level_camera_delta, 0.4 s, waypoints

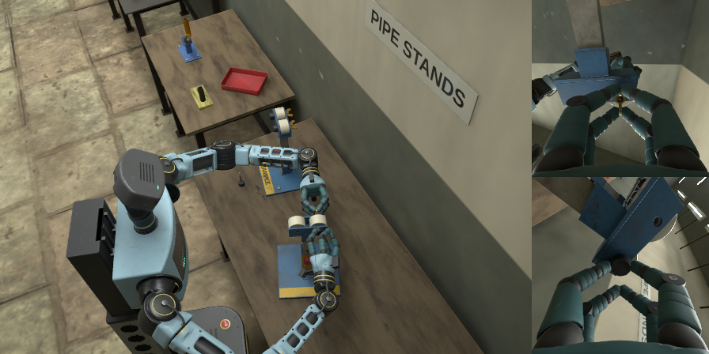R 69 1307 841, 7 -11 99, -61 -79 -4, 21, tips 19 -18 131, 19 19 131, -19 4 128, -19 -5 128. L 52 1316 929, 7 0 -100, 100 -6 7, 0, tips 19 6 130, 19 -7 130, -19 -6 130, -19 7 130. Base. Camera 2375, -6 77 63, 100 8 0

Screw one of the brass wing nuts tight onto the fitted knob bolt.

R502515501492501611485t500532483i500454469m500468474r500531476 L500500498505499431500t500477486i499538468m500539466r499460463 B500500500
